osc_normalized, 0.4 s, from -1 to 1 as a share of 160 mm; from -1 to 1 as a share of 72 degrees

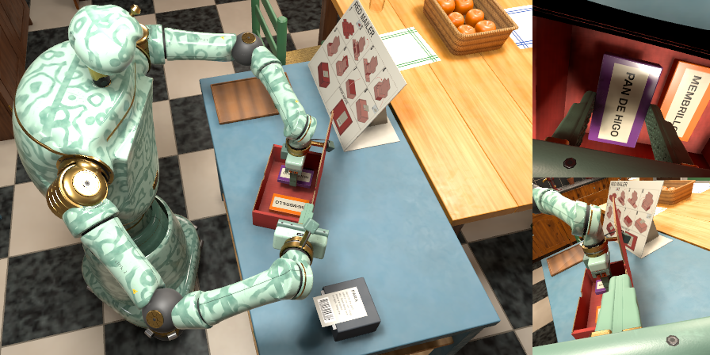R 598 -192 271, 15 95 -27, 99 -16 -1, 0. L 565 61 61, -1 0 -100, -16 -99 0, 55. Base. Camera 558 -774 1213, -6 58 -82, 100 9 -1

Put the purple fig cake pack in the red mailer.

[0.000, 0.000, 0.000, 0.000, 0.000, 0.000, 1.00, 0.000, 0.000, -0.201, 0.000, 0.000, 0.000, 0.18, 0.000, 0.000, 0.000]
